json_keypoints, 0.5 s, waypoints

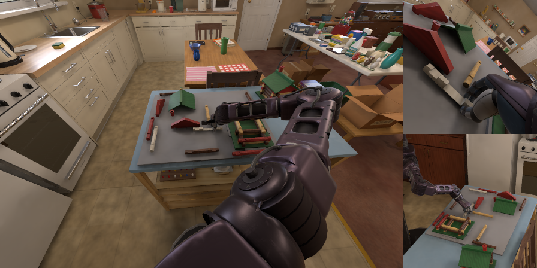R 401 -443 848, 0 0 -100, 78 -63 0, 13, tips 13 27 104, 20 53 105, 5 52 106, -9 34 53, -18 33 48. Base. Head -45 49. Camera 105 -58 1356, 47 -46 -76, -70 -71 0
{"arm": {"points": [401.2, -442.9, 967.9, 388.1, -432.3, 847.9, 414.0, -453.4, 847.9], "thumb": [12.7, 26.7, 104.4], "index": [20.1, 53.1, 105.2], "middle": [4.9, 52.3, 105.6], "ring": [-8.6, 33.9, 52.8], "little": [-17.7, 32.6, 48.1]}, "base": [0.0, 0.0, 0.000], "head": [-0.781, 0.856]}

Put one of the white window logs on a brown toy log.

{"arm": {"points": [397.4, -462.2, 1021.3, 390.0, -456.3, 901.3, 405.6, -468.8, 901.4], "thumb": [14.3, 41.4, 99.8], "index": [19.0, 46.6, 103.9], "middle": [4.6, 44.9, 102.6], "ring": [-8.5, 33.8, 49.2], "little": [-17.4, 32.9, 44.2]}, "base": [0.1, -0.1, 0.000], "head": [-0.769, 0.859]}
